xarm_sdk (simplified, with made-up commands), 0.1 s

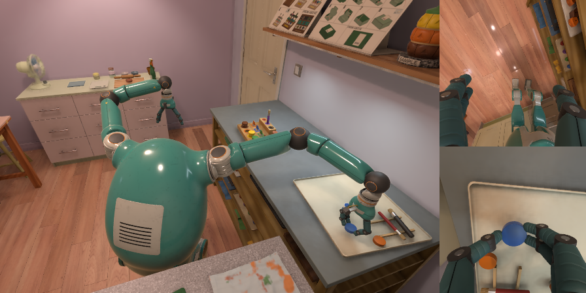R 19 -761 53, 1 0 -100, 85 52 1, 32, tips 0 -24 144, 12 24 146, -12 25 146. L 494 164 149, 0 0 -100, 0 -100 0, 126, tips 0 75 145, 12 -74 147, -12 -74 147. Base. Camera -624 -375 796, 81 17 -56, 21 -98 1
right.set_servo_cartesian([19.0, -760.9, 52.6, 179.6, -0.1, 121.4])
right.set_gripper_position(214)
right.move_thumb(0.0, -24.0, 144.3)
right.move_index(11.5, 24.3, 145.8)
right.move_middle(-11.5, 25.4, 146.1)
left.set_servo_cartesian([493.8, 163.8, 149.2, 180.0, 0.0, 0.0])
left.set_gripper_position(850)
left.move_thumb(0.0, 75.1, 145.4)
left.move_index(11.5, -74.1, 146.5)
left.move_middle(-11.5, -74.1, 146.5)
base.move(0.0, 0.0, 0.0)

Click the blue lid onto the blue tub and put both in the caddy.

right.set_servo_cartesian([29.8, -762.9, 70.4, 179.4, 0.4, 121.4])
right.set_gripper_position(113)
right.move_thumb(0.0, -3.0, 136.3)
right.move_index(11.5, 6.3, 140.8)
right.move_middle(-11.5, 5.7, 140.0)
left.set_servo_cartesian([493.8, 163.9, 149.1, 180.0, 0.0, 0.0])
base.move(0.0, -0.1, 0.0)
